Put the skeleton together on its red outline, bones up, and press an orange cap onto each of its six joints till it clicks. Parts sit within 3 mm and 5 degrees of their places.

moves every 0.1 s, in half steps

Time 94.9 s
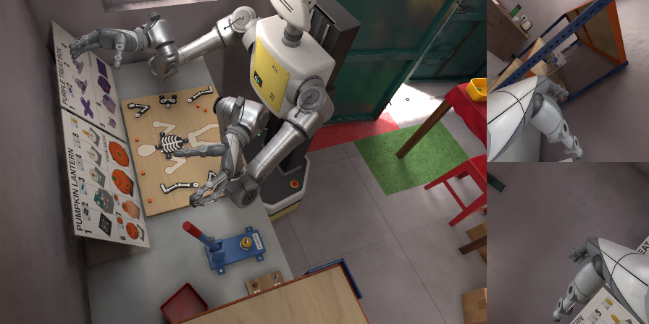C558 R416669434479493403403487522104t509490633i525612635m507613635r489613631e444753519 L487666343408503462462493592104t509510633i525388635m507387635r489387631e526749379

R502498502 L502498502
L519498512
L543498527
L566496539
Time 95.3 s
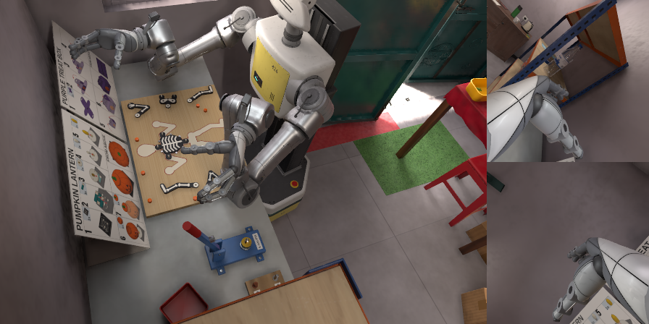C558 R416669434479493403403487522104t509490633i525612635m507613635r489613631e444753519 L493666346408503462462493592104t509510633i525388635m507387635r489387631e526749379

L580496547
L566496539e474484515
L540496524e456488538
L513498511e464496536
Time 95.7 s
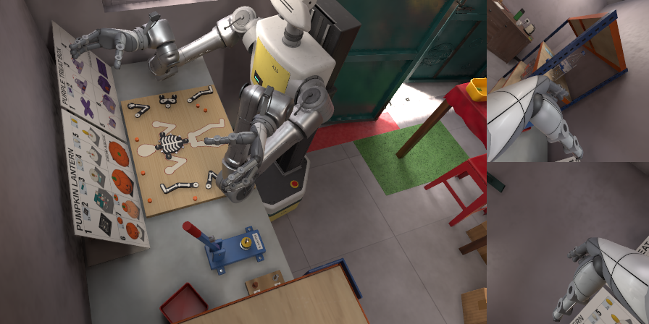C558 R417669434479493403403487522104t509490633i525612635m507613635r489613631e444753519 L504666353408502462462493592104t509510633i525388635m507387635r489387631e521746382

hold
L504498502
L504498502
hold
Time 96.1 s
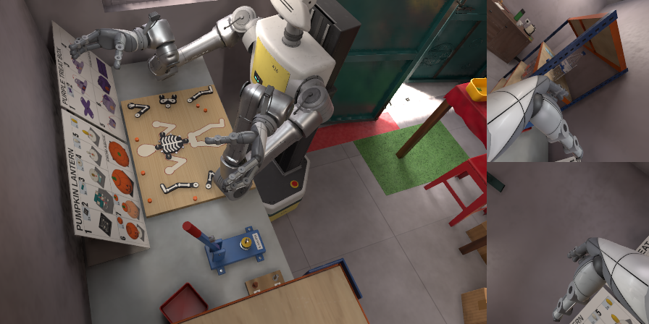C558 R416669434479493403403487522104t509490633i525612635m507613635r489613631e444753519 L505666353408503462462493592104t509510633i525388635m507387635r489387631e519745383

hold
hold
L502496504
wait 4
Ri498500500m499491500r500498500
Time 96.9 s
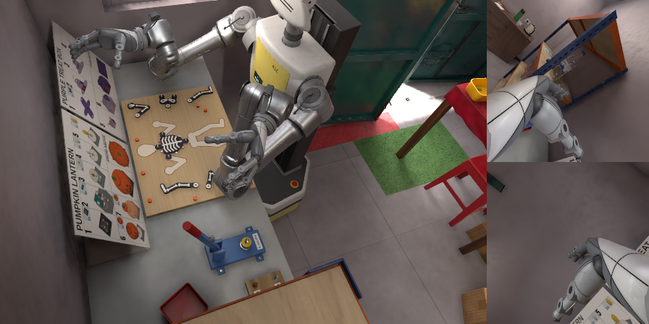C558 R416669434479493403403487522104t509490633i525612635m507613635r489613631e444753519 L505665353408503462462493592104t509510633i525388635m507387635r489387631e519745384

Ri496500500m498468493r499474500
Ri493500500m499444471r499442481
Ri493500499m501449453r500437454
Rm502469455r501461446
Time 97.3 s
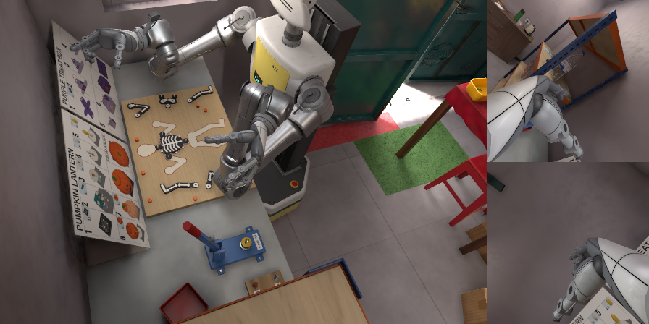C558 R416669434479493403403487522078t509490633i518611635m505557608r488556612e444753519 L505665353408503462462493592104t509510633i525388635m507387635r489387631e519745384

Rr502487463
Rm500497490r501498486
Rr501499493
Rt501504501i500501500
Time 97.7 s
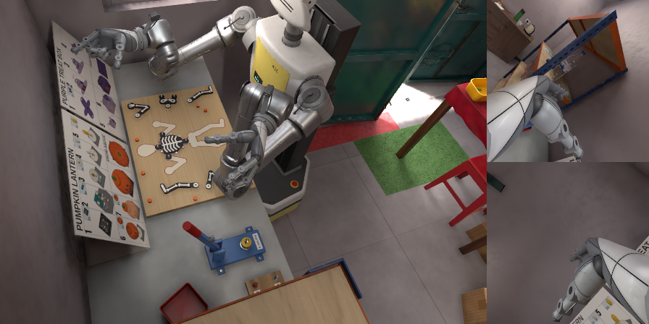C558 R416669434479493403403487522071t509490633i516608636m506547581r489543575e444753519 L505665353408503462462493592104t509510633i525388635m507387635r489387631e519745384

R502494502t501507501i500497500r500501497
R502492502t502510501i500494500
Rt502510500i500491500
Rt502510500i500491500
